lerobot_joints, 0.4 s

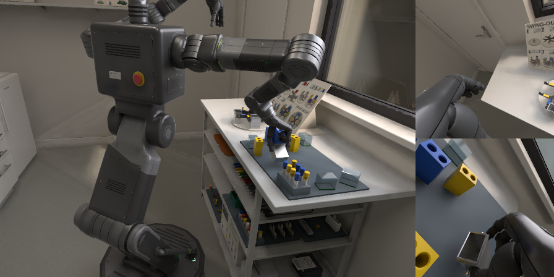R joints 55 101 -100 136 24 -80 108, 190 -499 906, -22 -15 -96, 57 -82 0, 30, tips 15 15 124, 15 76 125, 6 45 63, -10 43 56, -22 41 51. L joints 106 -3 -57 68 56 -110 59, 499 -70 1339, 0 0 -100, -100 0 0, 96, tips 15 12 123, 21 -106 124, 4 -106 125, -13 -107 122, -28 -104 102. Torso joints 378. Base. Camera -803 -639 1367, 83 38 -41, 43 -90 4
{"right_j1.pos": 54.9, "right_j2.pos": 100.5, "right_j3.pos": -100.4, "right_j4.pos": 135.7, "right_j5.pos": 23.9, "right_j6.pos": -79.5, "right_j7.pos": 108.4, "right_grip.pos": 31, "right_thumb_x.pos": 15.1, "right_thumb_y.pos": 15.5, "right_thumb_z.pos": 124.1, "right_index_x.pos": 15.3, "right_index_y.pos": 75.8, "right_index_z.pos": 125.1, "right_middle_x.pos": 6.3, "right_middle_y.pos": 45.2, "right_middle_z.pos": 62.7, "right_ring_x.pos": -10.1, "right_ring_y.pos": 43.2, "right_ring_z.pos": 55.6, "right_little_x.pos": -21.9, "right_little_y.pos": 41.4, "right_little_z.pos": 50.6, "left_j1.pos": 106.2, "left_j2.pos": -3.4, "left_j3.pos": -57.4, "left_j4.pos": 67.9, "left_j5.pos": 55.9, "left_j6.pos": -110.2, "left_j7.pos": 59.0, "left_grip.pos": 100, "left_thumb_x.pos": 15.1, "left_thumb_y.pos": 12.0, "left_thumb_z.pos": 123.1, "left_index_x.pos": 21.1, "left_index_y.pos": -105.7, "left_index_z.pos": 124.2, "left_middle_x.pos": 4.0, "left_middle_y.pos": -106.2, "left_middle_z.pos": 125.3, "left_ring_x.pos": -12.5, "left_ring_y.pos": -106.9, "left_ring_z.pos": 121.5, "left_little_x.pos": -28.1, "left_little_y.pos": -104.4, "left_little_z.pos": 102.2, "t1.pos": 378.2, "forward.pos": 0.0, "left.pos": 0.0, "turn_left.pos": 0.0}

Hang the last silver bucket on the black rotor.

{"right_j1.pos": 63.1, "right_j2.pos": 115.4, "right_j3.pos": -114.0, "right_j4.pos": 130.4, "right_j5.pos": 4.0, "right_j6.pos": -41.8, "right_j7.pos": 131.9, "right_grip.pos": 16, "right_thumb_x.pos": 16.0, "right_thumb_y.pos": 35.1, "right_thumb_z.pos": 120.3, "right_index_x.pos": 17.2, "right_index_y.pos": 56.7, "right_index_z.pos": 121.1, "right_middle_x.pos": 6.3, "right_middle_y.pos": 44.9, "right_middle_z.pos": 63.0, "right_ring_x.pos": -10.2, "right_ring_y.pos": 43.6, "right_ring_z.pos": 55.4, "right_little_x.pos": -21.5, "right_little_y.pos": 41.4, "right_little_z.pos": 50.5, "left_j1.pos": 106.1, "left_j2.pos": -3.4, "left_j3.pos": -57.4, "left_j4.pos": 68.1, "left_j5.pos": 55.9, "left_j6.pos": -110.2, "left_j7.pos": 59.1, "left_grip.pos": 100, "left_thumb_x.pos": 15.1, "left_thumb_y.pos": 12.0, "left_thumb_z.pos": 123.1, "left_index_x.pos": 21.1, "left_index_y.pos": -105.7, "left_index_z.pos": 124.2, "left_middle_x.pos": 4.0, "left_middle_y.pos": -106.2, "left_middle_z.pos": 125.3, "left_ring_x.pos": -12.5, "left_ring_y.pos": -106.9, "left_ring_z.pos": 121.5, "left_little_x.pos": -28.1, "left_little_y.pos": -104.4, "left_little_z.pos": 102.2, "t1.pos": 378.8, "forward.pos": 0.0, "left.pos": 0.0, "turn_left.pos": 0.0}
